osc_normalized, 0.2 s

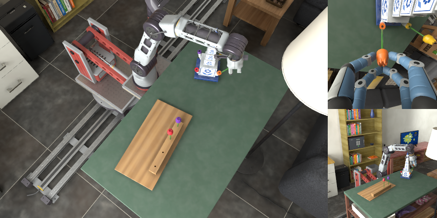R 808 107 1068, 5 35 -94, -48 83 29, 22, tips 19 -18 146, 18 20 146, -18 6 146, -18 -4 146. Base. Camera 973 -659 2158, -26 32 -91, 81 59 -2

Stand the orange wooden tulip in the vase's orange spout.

[-0.014, -0.001, -0.010, 0.000, 0.000, 0.000, 0.88, 0.000, 0.000, 0.000, 0.000, 0.000, 0.000, 0.000, 0.000, 0.000, 0.000, 0.000, 0.000, 0.000, 0.000, 0.000]
